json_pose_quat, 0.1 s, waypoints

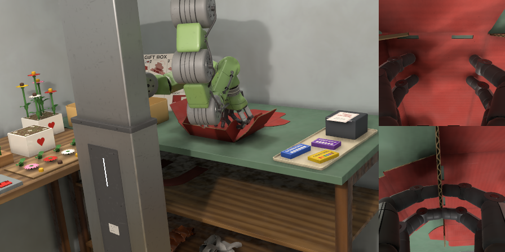R 442 -82 52, 24 2 -97, 5 100 3, 0, tips 18 -8 129, 18 6 130, -18 5 129, -18 -6 129. L 480 86 18, 0 0 -100, 100 -5 0, 77, tips 18 47 147, 18 -46 147, -18 -45 147, -18 48 147. Base. Camera -1070 -1141 629, 72 63 -29, 63 -77 -9
{"right": {"position": [0.442, -0.082, 0.052], "rotation": [0.123, 0.028, 0.992, 0.011], "gripper": 0.000, "thumb": [0.018, -0.008, 0.129], "index": [0.018, 0.006, 0.130], "middle": [-0.018, 0.005, 0.129], "ring": [-0.018, -0.006, 0.129]}, "left": {"position": [0.480, 0.086, 0.018], "rotation": [0.001, 0.725, 0.688, -0.001], "gripper": 0.077, "thumb": [0.018, 0.047, 0.147], "index": [0.018, -0.046, 0.147], "middle": [-0.018, -0.045, 0.147], "ring": [-0.018, 0.048, 0.147]}, "base": [0.000, 0.000, 0.000]}

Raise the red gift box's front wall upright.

{"right": {"position": [0.457, -0.084, 0.031], "rotation": [0.075, 0.033, 0.997, 0.009], "thumb": [0.018, 0.007, 0.118], "index": [0.018, -0.018, 0.112], "middle": [-0.018, -0.018, 0.112], "ring": [-0.018, 0.016, 0.113]}, "left": {"position": [0.476, 0.089, 0.004], "rotation": [0.001, 0.727, 0.687, 0.000], "gripper": 0.062, "index": [0.018, -0.036, 0.147], "middle": [-0.018, -0.052, 0.147], "ring": [-0.018, 0.043, 0.147]}}
